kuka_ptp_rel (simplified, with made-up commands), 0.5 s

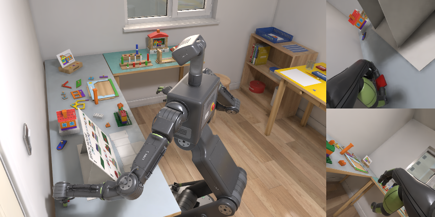R joints -39 30 10 131 -39 -30 60, 377 -381 111, 64 -30 -71, 73 -6 68, 55, tips 15 12 124, 24 81 125, 6 81 125, -10 40 66, -22 39 60. L joints 4 62 -7 67 100 -57 -82, 422 533 -4, 13 11 -99, -69 73 -1, 15, tips 17 -25 106, 18 -68 107, 6 -44 70, -10 -40 62, -21 -40 56. Torso joints 397. Base. Camera -339 1080 1109, 36 -75 -56, -89 -45 3

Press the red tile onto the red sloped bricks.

R: PTP_REL {A1 -0.03, A2 -0.01, A3 0.05, A4 -0.02, A5 -0.01, A6 0.06, A7 0.04}
R: GRIP(55.1)
L: PTP_REL {A1 -0.68, A2 0.67, A3 0.47, A4 1.00, A5 0.21, A6 -0.01, A7 0.73}
L: GRIP(0.6)
L: SET_middle({middle_x 0.0, middle_y -0.1, middle_z -4.9})
L: SET_ring({ring_x 0.1, ring_y -1.0, ring_z -3.1})
L: SET_little({little_x 0.1, little_y -1.0, little_z -4.0})
